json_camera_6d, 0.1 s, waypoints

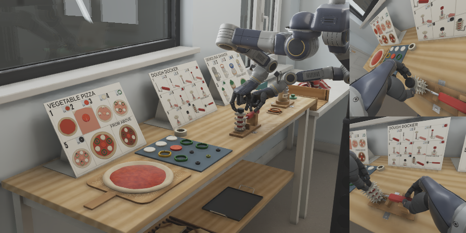R 390 -34 2152, -38 88 -29, -82 -18 55, 0, tips 16 38 123, 16 59 124, 7 44 65, -10 42 58, -21 41 53. L 307 -39 2028, 0 95 31, 97 -8 22, 36, tips 15 -21 125, 23 -73 126, 7 -72 125, -10 -40 66, -21 -39 60. Base. Camera 713, 0 -95 -31
{"right": {"position": [0.390, -0.034, 2.152], "rotation": [-0.428, -0.451, -0.783, -0.818, -0.175, 0.548], "gripper": 0.000, "thumb": [0.016, 0.038, 0.123], "index": [0.016, 0.059, 0.124], "middle": [0.007, 0.044, 0.065], "ring": [-0.010, 0.042, 0.058], "little": [-0.021, 0.041, 0.053]}, "left": {"position": [0.307, -0.039, 2.028], "rotation": [-0.234, -0.303, 0.924, 0.972, -0.078, 0.221], "gripper": 0.036, "thumb": [0.015, -0.021, 0.125], "index": [0.023, -0.073, 0.126], "middle": [0.007, -0.072, 0.125], "ring": [-0.010, -0.040, 0.066], "little": [-0.021, -0.039, 0.060]}, "base": [0.000, 0.000, 0.000]}

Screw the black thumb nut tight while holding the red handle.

{"right": {"position": [0.390, -0.033, 2.153], "rotation": [-0.430, -0.448, -0.783, -0.818, -0.173, 0.549], "gripper": 0.000, "thumb": [0.015, 0.041, 0.122], "index": [0.016, 0.057, 0.124], "middle": [0.006, 0.044, 0.066], "ring": [-0.010, 0.042, 0.058], "little": [-0.021, 0.042, 0.052]}, "left": {"position": [0.307, -0.038, 2.030], "rotation": [-0.570, -0.256, 0.781, 0.821, -0.179, 0.541], "gripper": 0.036, "thumb": [0.016, -0.022, 0.125], "index": [0.024, -0.072, 0.126], "middle": [0.007, -0.072, 0.125], "ring": [-0.010, -0.040, 0.066], "little": [-0.022, -0.039, 0.059]}, "base": [0.000, -0.001, 0.000]}
